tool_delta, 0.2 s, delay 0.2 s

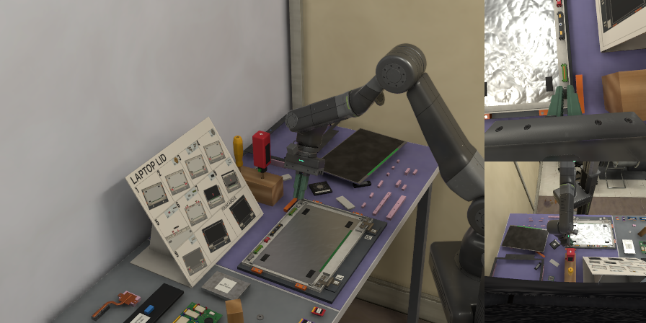R 95 1089 1588, -22 91 -36, -84 0 54, 6. Base. Camera 1142, -4 52 86, 100 7 0

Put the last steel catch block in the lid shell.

R497500510500500500501 B500500500
